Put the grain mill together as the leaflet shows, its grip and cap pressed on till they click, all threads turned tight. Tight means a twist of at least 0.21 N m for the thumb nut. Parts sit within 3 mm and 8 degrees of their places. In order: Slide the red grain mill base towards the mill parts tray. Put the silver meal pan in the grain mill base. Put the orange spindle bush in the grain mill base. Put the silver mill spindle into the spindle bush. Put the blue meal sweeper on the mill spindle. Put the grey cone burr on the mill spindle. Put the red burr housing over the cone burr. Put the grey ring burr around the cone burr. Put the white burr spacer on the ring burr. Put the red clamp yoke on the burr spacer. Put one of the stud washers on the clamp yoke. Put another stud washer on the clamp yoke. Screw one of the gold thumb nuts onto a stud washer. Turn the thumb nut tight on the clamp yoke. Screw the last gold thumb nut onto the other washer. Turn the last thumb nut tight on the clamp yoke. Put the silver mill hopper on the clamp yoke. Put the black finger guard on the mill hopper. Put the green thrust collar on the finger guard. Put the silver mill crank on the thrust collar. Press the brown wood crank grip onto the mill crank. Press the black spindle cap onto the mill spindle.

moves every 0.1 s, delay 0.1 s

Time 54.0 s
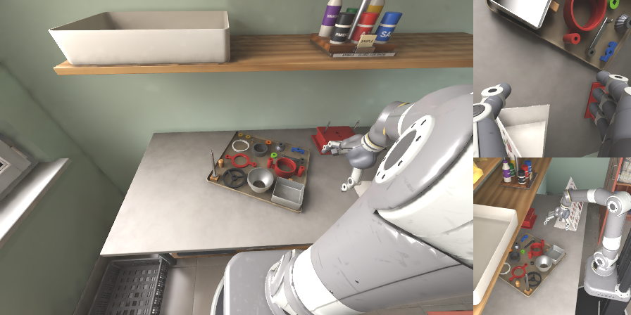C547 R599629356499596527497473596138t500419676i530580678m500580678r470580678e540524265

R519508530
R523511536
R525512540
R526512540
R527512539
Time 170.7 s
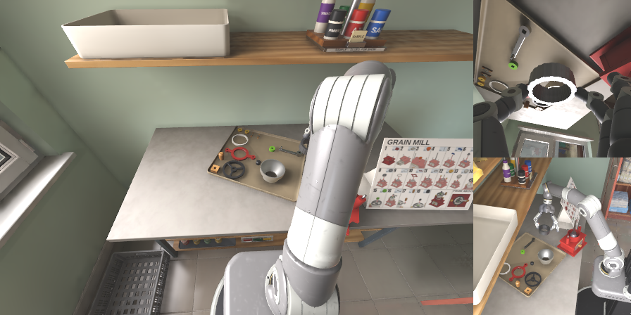C547 R582622384458591500520509402075t500449675i530596676m500548678r470595676e546539312

R525463470498500500500
R522463468497500499500
R518463466497500499500
R514463463497500500500
R509466460497500500500
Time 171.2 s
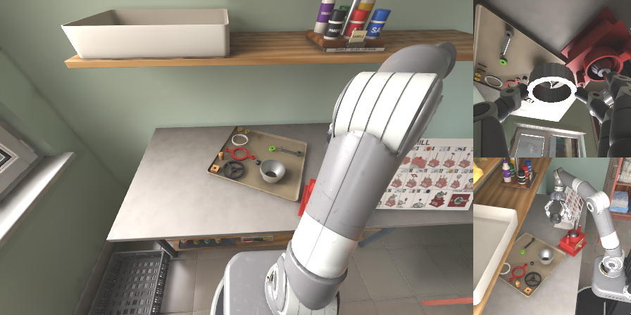C547 R596602366459591497520505402075t500449676i530595677m500548678r470595676e551534302

R503470457497500499500
R496476455497499499500
R489483452497499500500
R487499458497499500500
R489521470497500500500
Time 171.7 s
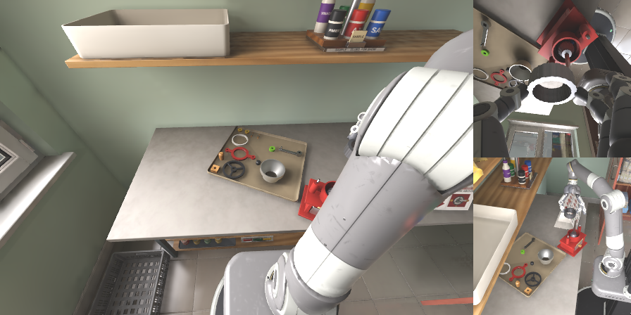C547 R596588341460591493519501402075t500449676i530595677m500548678r470595676e547527283

R493539484497500500500
R496548495
R499548500
R500543501
R500535500
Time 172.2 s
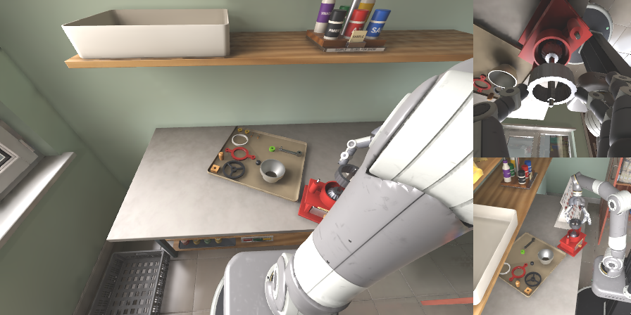C547 R593609332460591490520498402075t500449676i530595677m500548678r470595676e546526277

R500526499
R500515500
R500505500
hold
hold
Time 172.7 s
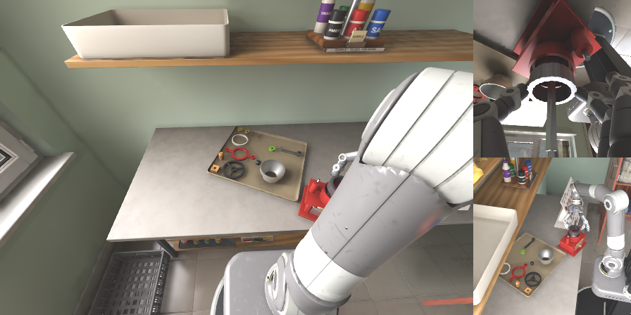C547 R592622332460591490520498402075t500449676i530595677m500548678r470595676e547526281

hold
R501499501
R501501501
R501503501
R500504500499499501500
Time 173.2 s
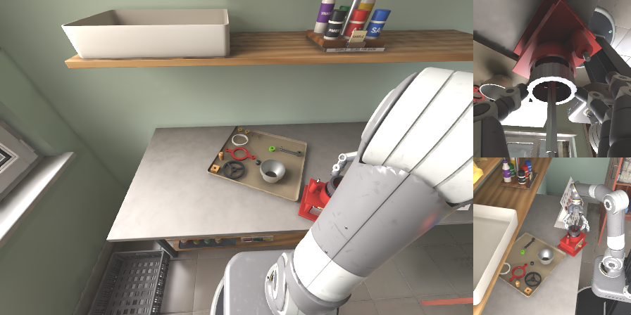C547 R593623332460591490520498402075t500449676i530595677m500548678r470595676e547527282

R500503500
R500503500500500500500
R500503500
R501503500
R501503500
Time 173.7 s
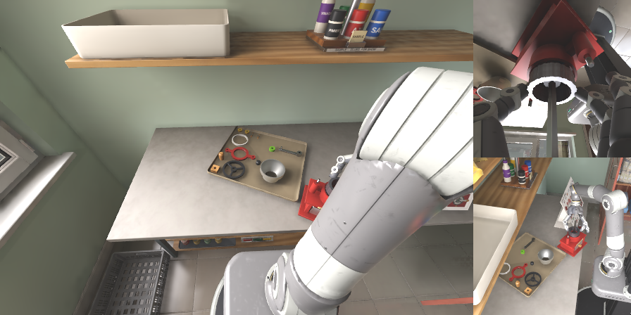C547 R593626333460591489520498402075t500449676i530595677m500548678r470595676e547527284

R500503499
R500502499
R500500500
hold
hold
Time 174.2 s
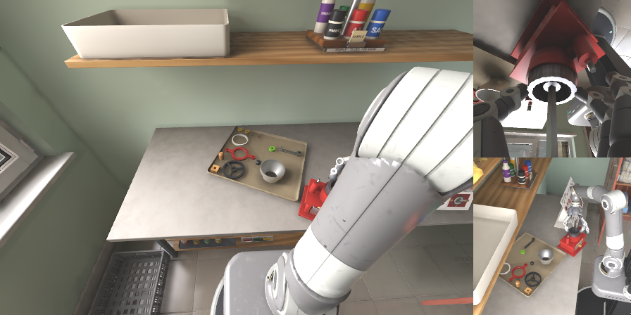C547 R593628332460591489520498402075t500449676i530595677m500548678r470595676e548527285

R500501500
R500504500
R499505500500500501500
R500504500
hold
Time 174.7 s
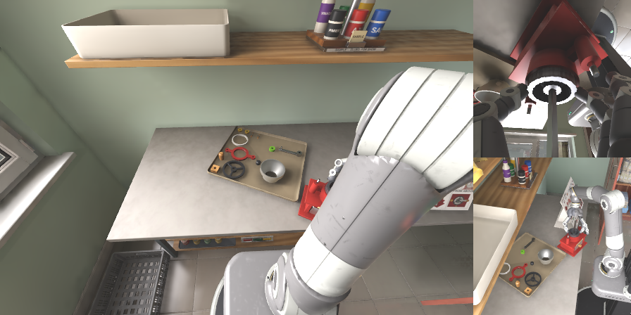C547 R592630333459591489520498402075t500449676i530595677m500548678r470595676e548528286

hold
R500498499
hold
hold
hold
R500500500t500515499i500502499m500467495r500501500
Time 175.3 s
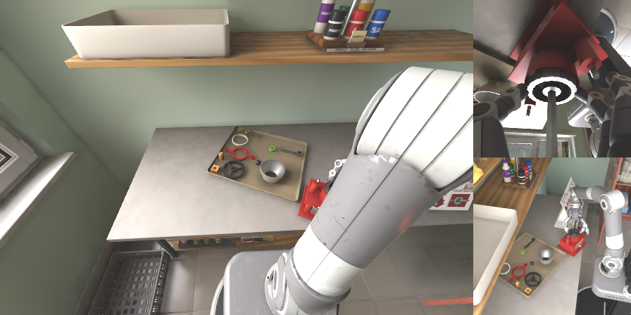C547 R593630332459591489520498402075t500449676i530595677m500548678r470595676e548528286

Rt500504503i500510495m500485501r500509496
Rt500483506i500520488m500509505r500520489
Rt500468502i500522486m500535502r500523485
Rt500465498i500521485m500543498r500521485
hold
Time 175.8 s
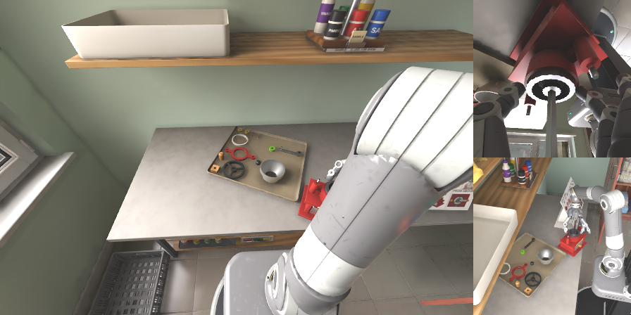C547 R593630333459591489520498402099t500435681i530611667m500557683r470612667e548528286

hold
Rt500493498
Ri500501499r500501499
R503496501t500496499
R510490503
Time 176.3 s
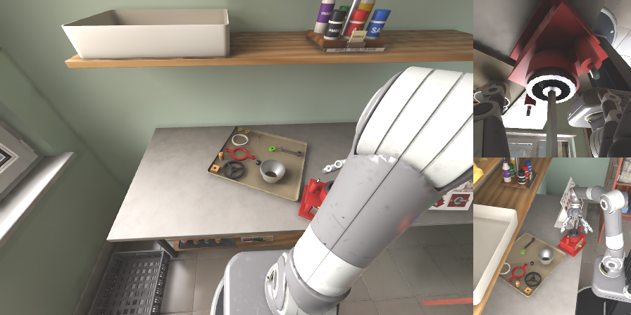C547 R593631332459591489520498402152t500409677i530624658m500590679r470624657e548528286

R517484508500500499500t500507500m500492500
R521479514502499497500t500505501m500495501
R517478525504498496500t500508503i500495504m500487504r500495504
R509481538504497495500t500503499i500500499m500497499r500501500
R500489547503497494500t500509498i500501499m500492498r500501499
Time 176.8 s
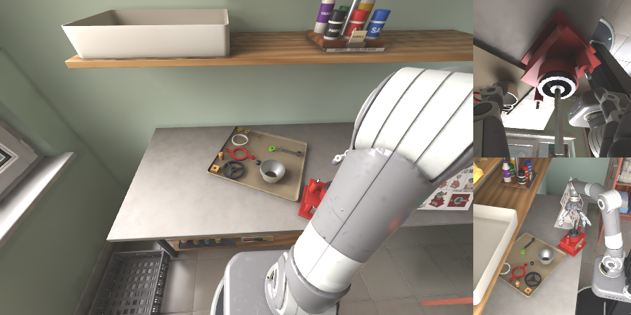C547 R601621340463592492522500402147t500413677i530624658m500583680r470624658e550529290

R490497549503497494500t500507498
R482504547503497495500t500508498m500492498
R477509544503498496500t500507499m500491499
R472514541503498497500t500508500m500488500
R469517538502498497500t500507500m500494500
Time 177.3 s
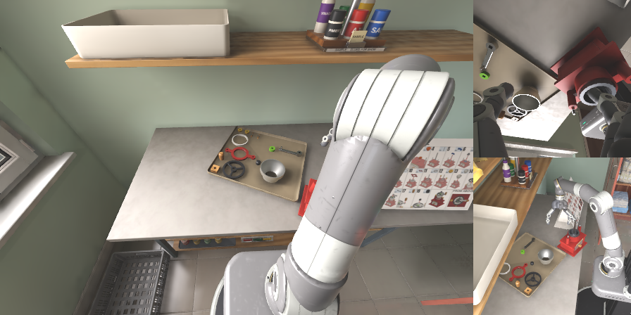C547 R595620365472596494527502404123t500424676i530625657m500571678r470624657e548532300

R467519536502498497500t500507500m500489501
R465520534502498498500t500508500m500489501
R463519531501499498500t500508500m500488500
R462519529501499498500t500509500m500490500
R461519529501498499500t500508500m500496500
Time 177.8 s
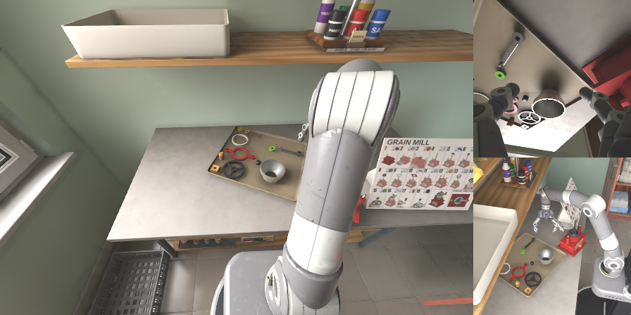C547 R577631385477597495531503405098t500434676i530625657m500555678r470624657e541536309

R461518528501498499500t500508500m500496500
R460517527t500509500m500498500
R459516527501499499500t500499500m500496500
R459514527500498499500t500506500i500495504m500486498r500496504
R458513527500498499500t500502500i500500501m500500499r500501500
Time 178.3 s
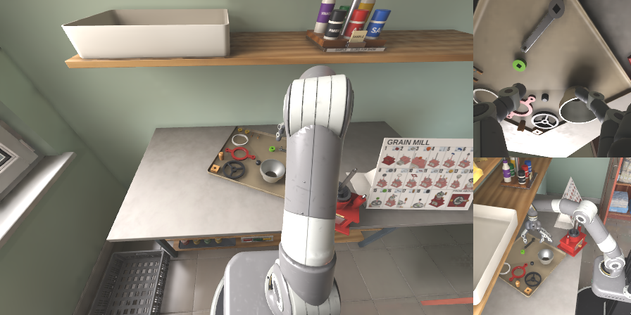C547 R555640401479598495534502406082t500444676i530625657m500549678r470624657e533542318

R458511527t500504500m500503500
R458509527500499500500m500503501r500501499
R458508528500499500500t500503500m500503501r500501499
R458507529500499500500i500501499
R459506530500499500500
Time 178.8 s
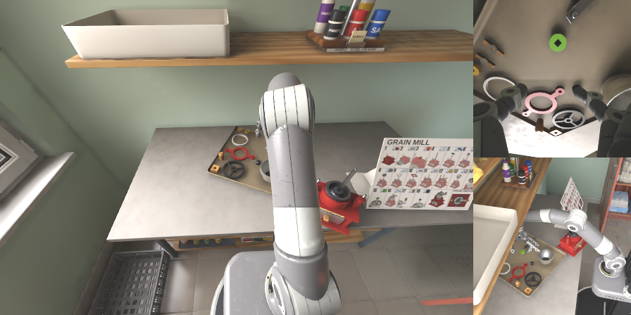C547 R531646416481598493537500407076t500447676i530624658m500547678r470623659e524552329

R461506532500499500500
R464507531
R469508528501499501500
R475508523501499501500
R483508518
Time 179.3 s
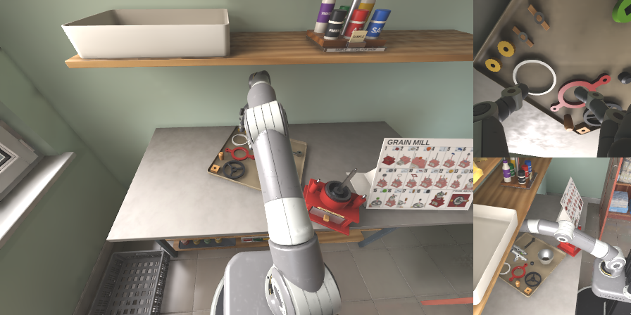C547 R511650433481598491539499408076t500448676i530625657m500548678r470623659e518569342

R490506512
hold
hold
R501499500500499500500
hold
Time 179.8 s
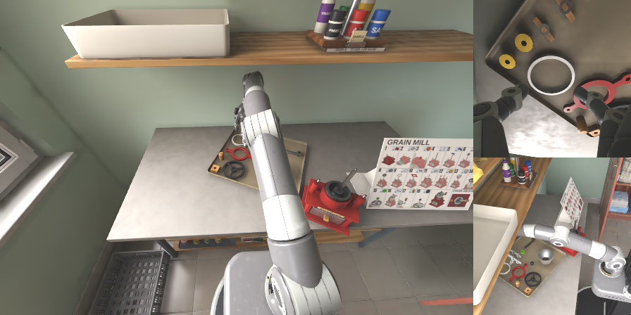C547 R505653439481598492539500408076t500448676i530625657m500548678r470623659e518576346

R500501500500500500500
R501503499
R501507500501500500500
R500511500
R500513500
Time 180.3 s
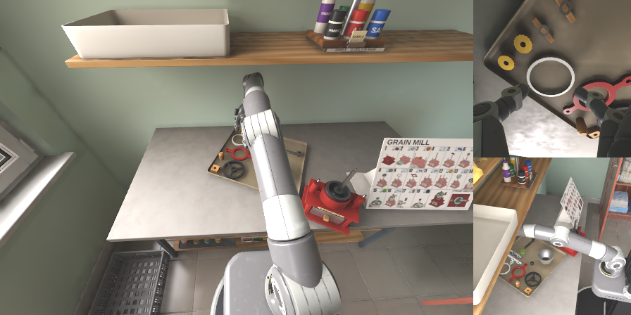C547 R506655439481598492540500408076t500448676i530625657m500548678r470623659e518577346

R500512500
R500510500
R500506500
R500503500
hold
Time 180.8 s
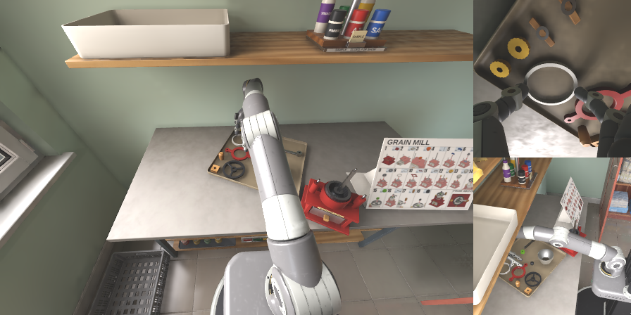C547 R506660439481598492540500408076t500449676i530625657m500548678r470623659e517578347

hold
Rt500504500m500496500
Rt500505500m500495500
hold
Rt500505500m500495500
Rt500505500m500495500
Rt500505500m500495500
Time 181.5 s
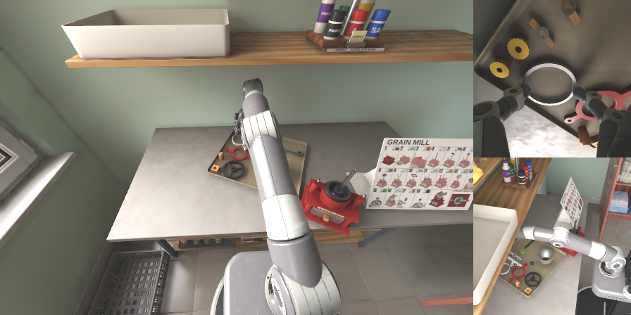C547 R506660439481598492540500408070t500452676i530625657m500545678r470623659e517578347

Rt500500499m500495500
Rm500495500
Rt500501500m500499500
Rt500506499i500498502m500492498r500500499
Rt500511499i500494505m500485497r500496503
Rt500514498i500493506m500481496r500493506
R500500500i500492506r500493506
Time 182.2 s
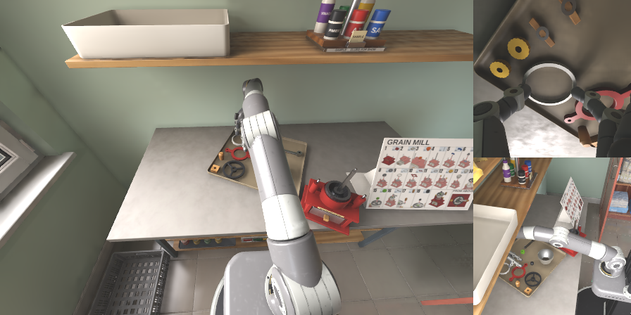C547 R506660439481598492540500408067t500453676i530621660m500543678r470618663e517578347

R500493499i500492506r500494504
R500485498i500492506r500495504
R498478491i500492505r500495503
R496476481499501500500i500492505r500494504
R494480467499501499500i500492505r500495503
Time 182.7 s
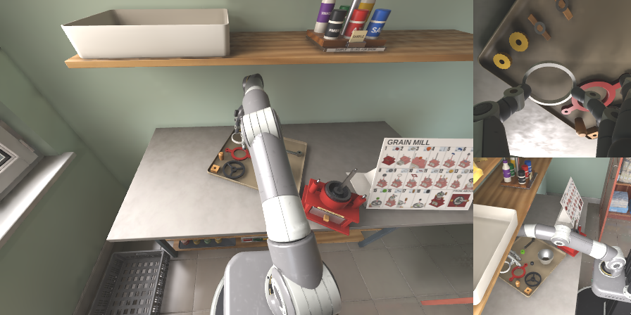C547 R505653436481598492539500408067t500453676i530609668m500543678r470609670e517574344

R493485457498500498500i500492505r500495503
R494488451i500492505
R497489450498500499500i500492504r500497501
R501486450
R504484452498500498500r500497501
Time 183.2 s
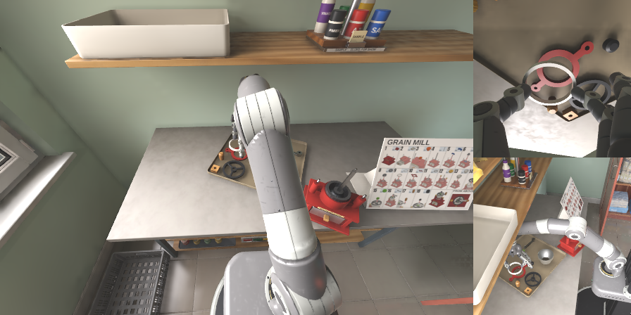C547 R502646411482598490538498408067t500453676i530598675m500543678r470602673e512552325

R508483453i500497501r500495502
R511481454498501499500
R514479455498501499500r500495502
R516477457
R520476459498500499500
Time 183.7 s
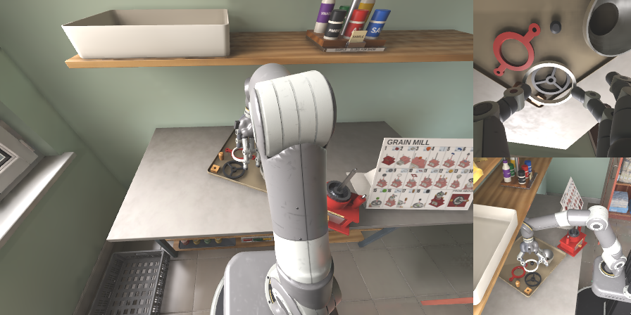C547 R508635385484598490537496407067t500453676i530594676m500543678r470596675e517535302

R523476461
R525475463498500499500
R527474466
R527475470
R527477473499501499500
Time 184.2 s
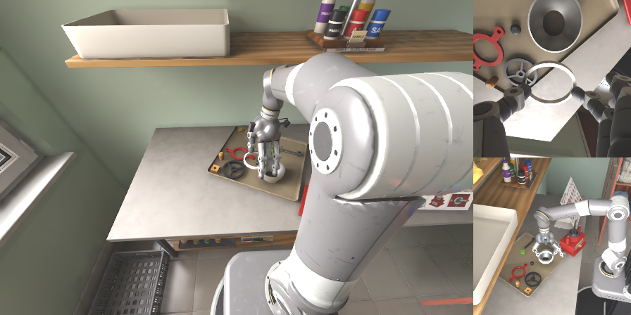C547 R521622364484598489537495407067t500453676i530594676m500543678r470595676e531526279

R526479477
R526479479
R531477479
R536475477499501500500
R539474477
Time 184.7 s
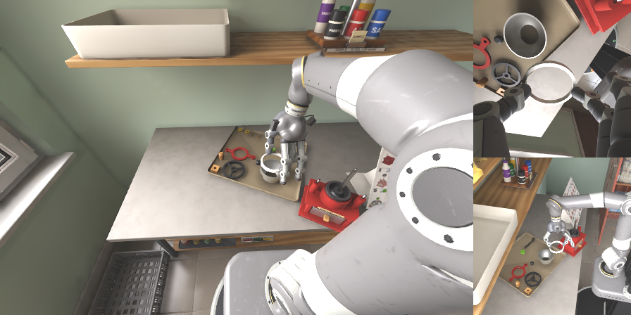C547 R536610351485598489536495407067t500453676i530594676m500543678r470595676e543524263

R540474479e516503478
R541475481500501500500
R542476482
R545477483e498500491
R545478485500501500500e493499497
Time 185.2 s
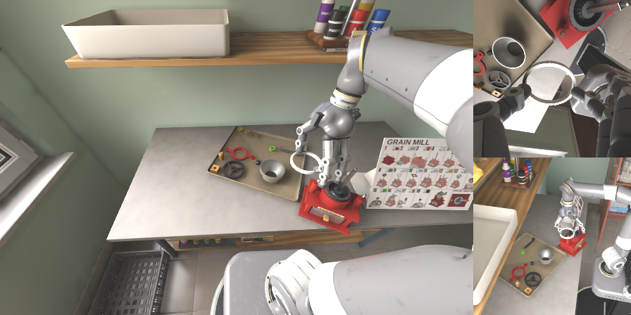C547 R558596339483598490535496406067t500453676i530594676m500543678r470595676e551526250

R547480487e490498504
R549483489500501500500e491498510
R549490491501501501500
R547500492501501501500
R534519495501501501500
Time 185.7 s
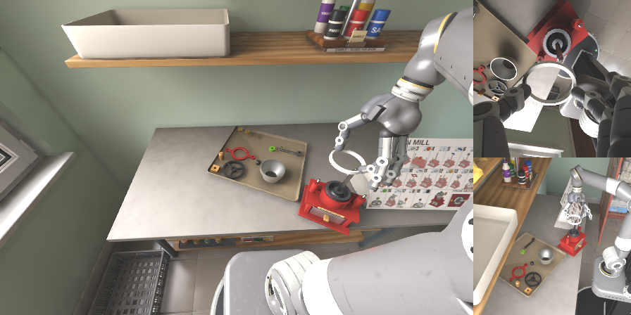C547 R585588332481598492534499406067t500453676i530594676m500543678r470595676e548525252

R519538498501501500500
R508548500
R502549500
R499545501
R499540501
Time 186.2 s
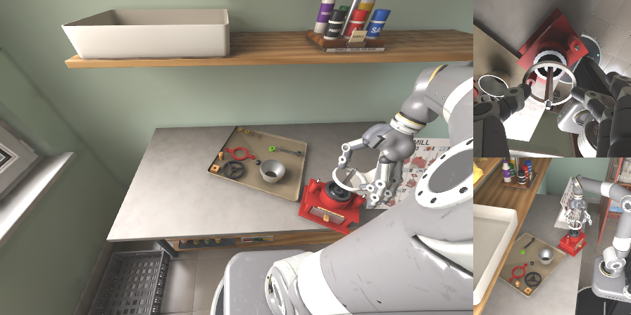C547 R592611331480598493533500406067t500453676i530594676m500543678r470595676e545524260

R500531500
R500522500
R500511500
R500503500
hold
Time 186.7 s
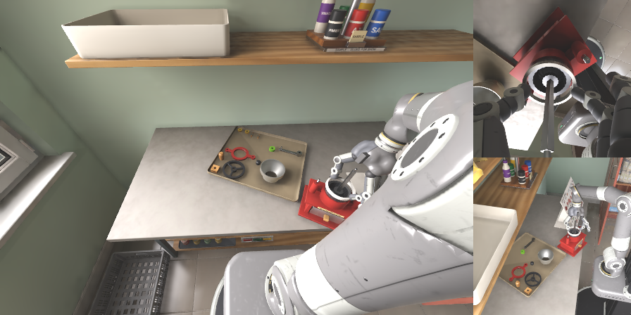C547 R592623331480598493533500406067t500453676i530594676m500543678r470595676e544524266

hold
hold
R499502500
R499505500500500499500
R500506500
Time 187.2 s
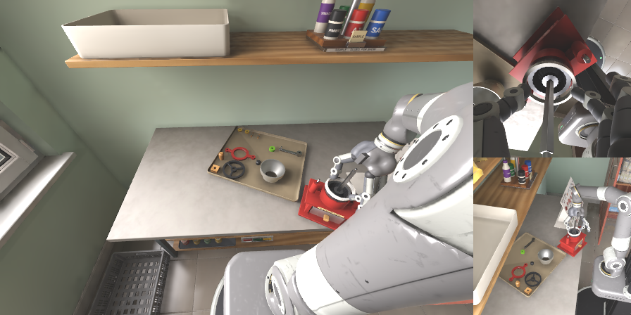C547 R592624331481598493533500405067t500453676i530594676m500543678r470595676e544524265

R500505500
R500504500
R500505500
R500505500
R500505500
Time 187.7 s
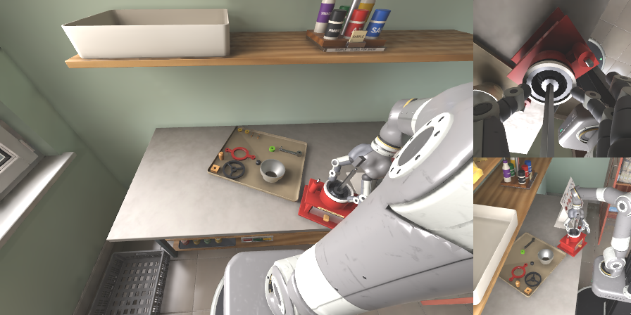C547 R592627331481598493533500406067t500453676i530594676m500543678r470595676e544524266

hold
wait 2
Ri500501500
R500499500t500509499i500508496m500488498r500507497
Rt500499500i500517491m500500499r500517491
R500497500t500493500i500522487m500509500r500522487
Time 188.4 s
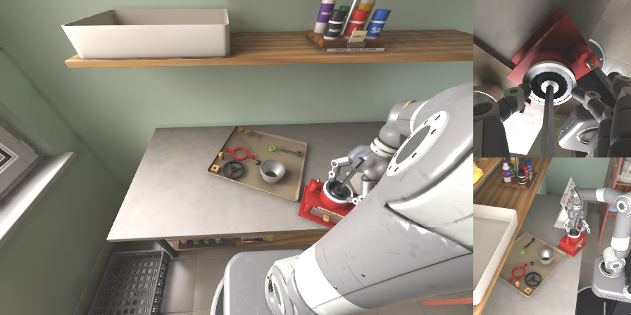C547 R592628331481598493533500405067t500453676i530598675m500543678r470599675e544524267

R500489500t500492500i500521486m500511500r500519487
R499481500501499499500i500515488r500515489
R492476502501494497500m500504500
R481476505501489495500
R468479509502486494500i500502498r500502498e511503465
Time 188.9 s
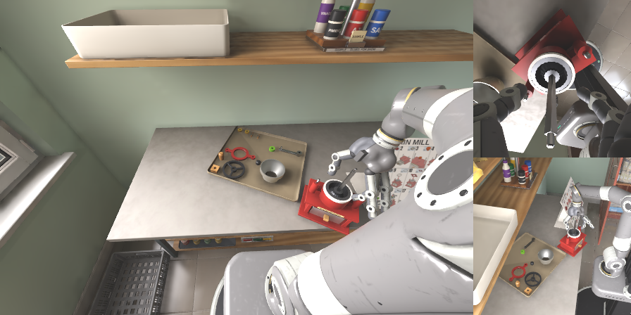C547 R589619332485599494539500408084t500446676i530623658m500553678r470623658e545524260

R457483512502485494500t500504500m500496500e511504471
R451489515501485494500t500505500i500499501m500492500r500499501e506503484
R449495518501486495500t500503500i500501500m500497500r500501500e502501496
R450499519501486496500t500506499i500499501m500491499r500498501e499499505
R452502521501486496500t500501500i500501500m500501500r500500499e496497512
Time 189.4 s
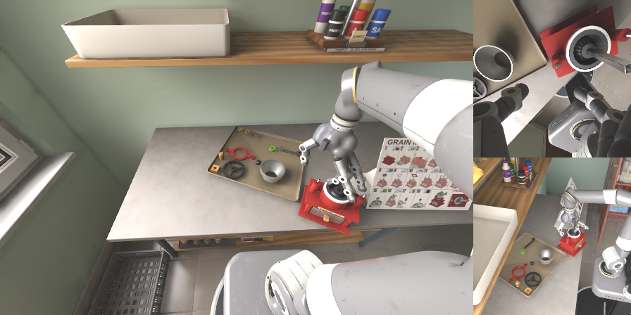C547 R565612340499600494563496422076t500449676i530625657m500548678r470625657e549526248

R453505524501486497500r500501499
R453508525501486498500t500498500r500503497
R456512526501485498500r500503497
R459515528501485499500t500499500r500505496
R462518532501485500500r500505496
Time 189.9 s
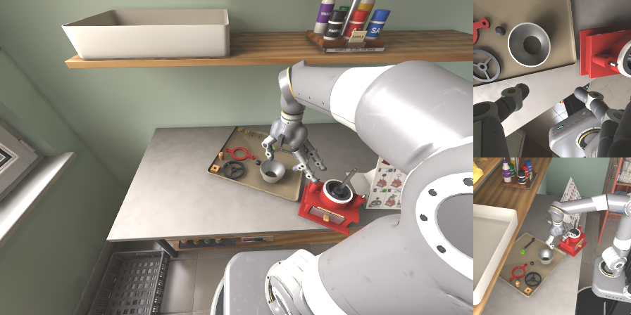C547 R539617354507600496582492443076t500449676i530625657m500548678r470620661e544524259

R465521534502484500500
R469524535502483500500
R474526536502484500500r500501499
R480528539503484501500
R484529541503483502500
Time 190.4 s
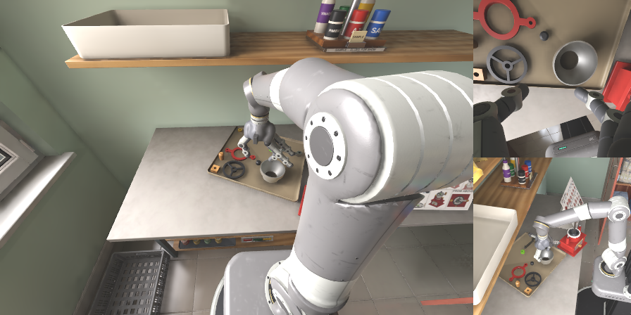C547 R521630373509600500595491471076t500449676i530625657m500548678r470625657e530526279

R489530542503483503500
R491531543504484503500
R491529543504485503500
R489526542504485503500
R485521538504488503500
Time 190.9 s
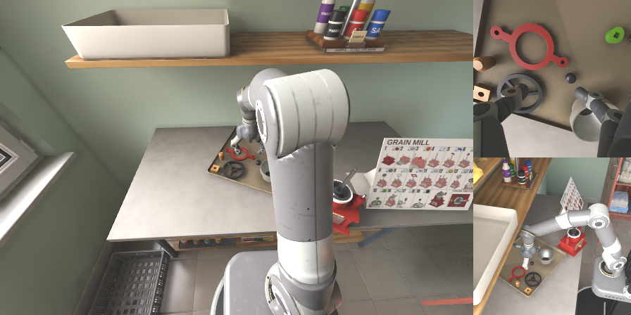C547 R514646396504600506600496502076t500449676i530625657m500548678r470625657e520534301

R482515533504491503500
R484509524503494502500
R487506517502497502500
R494503509
hold
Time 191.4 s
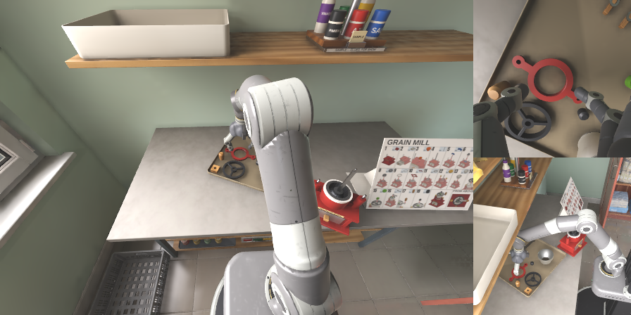C547 R505653410499600510599500515076t500449676i530625657m500548678r470625657e516542314

R501500500501500500500
R501500500
R501501500
R502505501
R502510501
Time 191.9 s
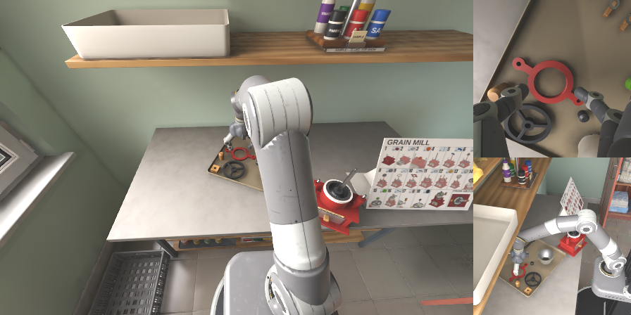C547 R505653411499599511599500515076t500449676i530625657m500548678r470625657e516542314

R501513501500501501500
R501513500
R501511500
R499509500
hold
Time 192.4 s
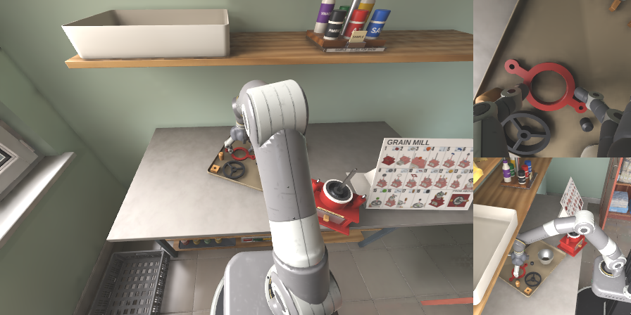C547 R505660411498599511599500514076t500449676i530625657m500548678r470625657e516544317

hold
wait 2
Rt500505500m500495500
hold
Rt500505500m500495500
Rt500505500m500495500
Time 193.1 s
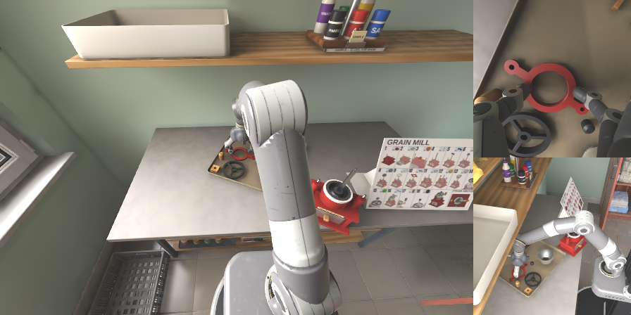C547 R505660411498599511599500514070t500452676i530625657m500545678r470625657e515544317

Rt500505500m500495500
Rt500500501m500495500
Rm500495500
R501501500500500500500t500503499i500499501m500495499
Rt500512498i500495504m500484497r500496503
Rt500520496i500493506m500474493r500493506
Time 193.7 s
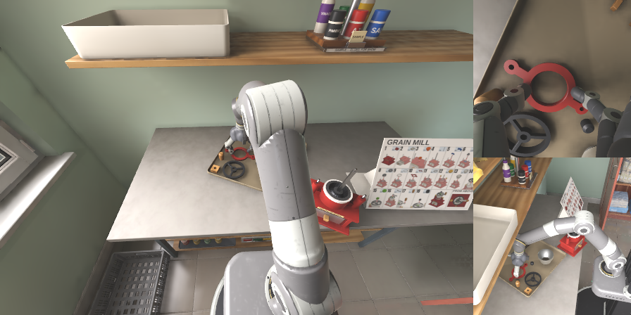C547 R505660411498599511599500514066t500453676i530625657m500542678r470625657e515544317

Rt500522496i500493506m500469492r500493506
Ri500492506r500492506e507500502
Ri500492506r500492506e514499503
Ri500492506r500492506e515499503
Ri500492505r500492505e515499504
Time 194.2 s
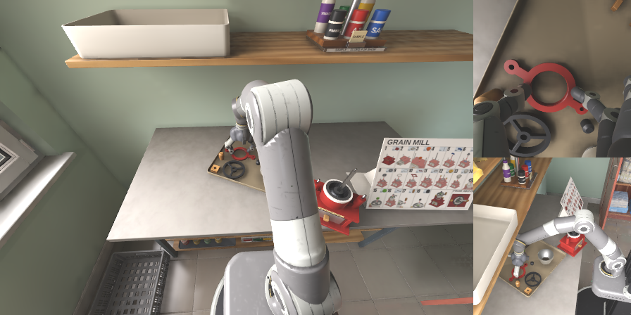C547 R505660411499599511599500514066t500453676i530614665m500542678r470614665e518544318

Ri500492505r500492505e516499504
Ri500492505r500492505e516500504
Ri500492504r500492505e515501504
Re515501504
R500500500e514501503
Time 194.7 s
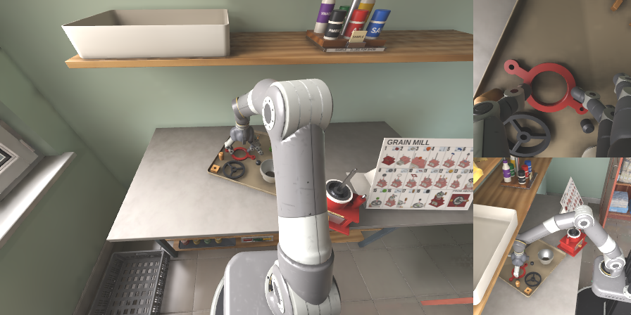C547 R505660411499599511599500514066t500453676i530603673m500542678r470603673e526543319

R500494499500500500500i500495502r500499500e509499500
R500485499e504496495
R500473497e503491488
R504464492500500501500r500498501
R511462482500500502500
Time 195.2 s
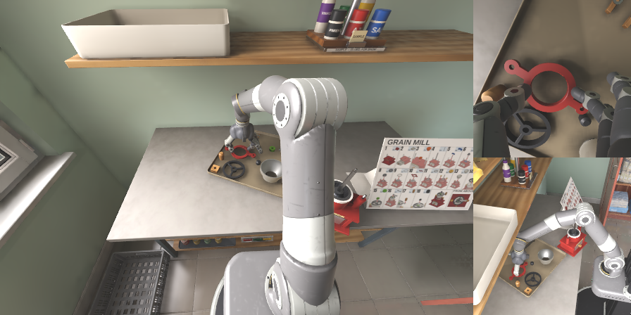C547 R505654410499599511599500514066t500454676i530595676m500543678r470599675e531541317

R519464472501501503500r500497501
R525467467501501503500
R530469467500501503500
R533470470r500498501
R535470473500500501500
